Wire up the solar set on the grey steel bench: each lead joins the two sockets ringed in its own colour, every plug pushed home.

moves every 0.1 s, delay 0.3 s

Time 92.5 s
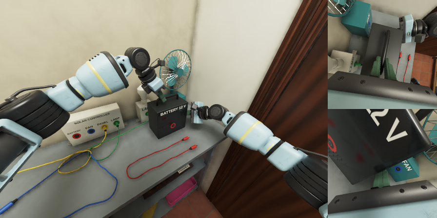C533 R527595385434542562507421561000e593571280 L499565366540588525554500416012e422540301

R456501478 L485488492
R457501478 L487489493
R459501479497492502500 L489489494
hold
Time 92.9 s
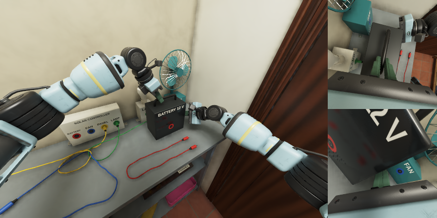C533 R525595384434543562507421561000e594571280 L497565364539589525554500416012e419540301

R462501482
hold
hold
hold
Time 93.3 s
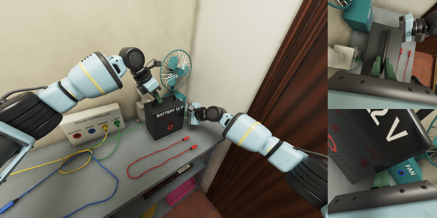C533 R524595383434543562507421562000e594571280 L496565364539589524553500415012e419540301

L496488499
hold
R468500486 L497488500
R468500486 L496487499
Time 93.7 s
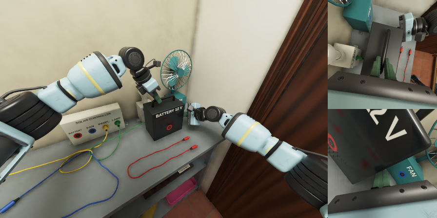C533 R523595383434543561506422562000e594571280 L495565363538589524553500415012e419540301

R466500485 L495487498
R464500485 L493487497
R463500484 L491487497
R461500483 L489487496
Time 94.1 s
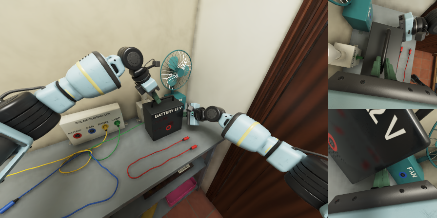C533 R522595382433543561506422562000e594571280 L494565363538589523553500415012e417540301

R460500483 L488487496
R458500482 L486487495
R457500481 L485487495
R456500480 L484488494
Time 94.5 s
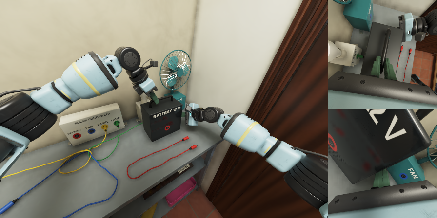C533 R520595381434543561506422562000e593571280 L492565362539589524553500415012e415541300

R455500480 L482488494
R454500480 L481488493
R454500480 L482488494
R455500480 L483488494
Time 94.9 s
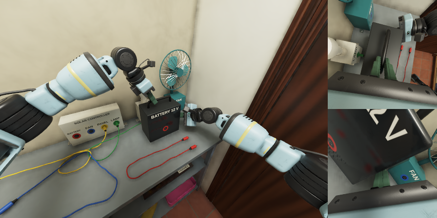C533 R517595380434543561506422562000e593571280 L489565361539589524553500415012e411541299

R456500481 L484488495e491492496
R458500482 L487488496e494492497
hold
L490489498
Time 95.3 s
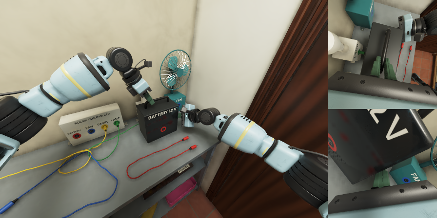C533 R515595379434543562506422562000e592570281 L487565360539589524553500415012e408541298

hold
hold
hold
L495489500
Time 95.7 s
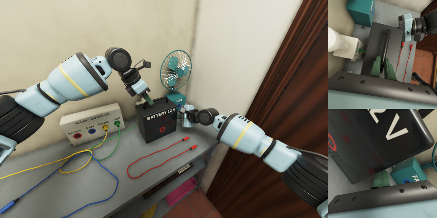C533 R514595379434543561506422562000e592571281 L486565359539589524553500415012e408541298

R469499486 L496489501502500498522
R474499488 L497491500
R479499490 L497498498
R485499493 L496505497
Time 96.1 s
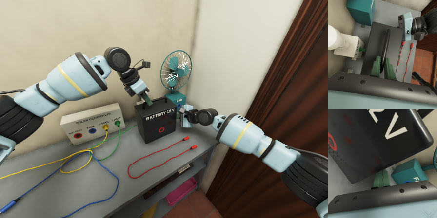C533 R513595378433544560505422562000e592571281 L485564359539589524552500415017e408541298

R492499495 L496503498
R498499498 L497502498
R504498500 L498500498
R510497500 L498496498
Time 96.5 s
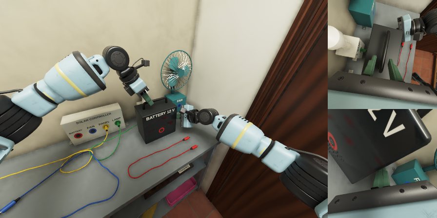C533 R514596379431543558505423563000e592572281 L485564359540588525553500415034e408541298

R515495500 L496491497
R516491494e517494495 L494484496
R516485488 L491479495
R516480486 L490478494
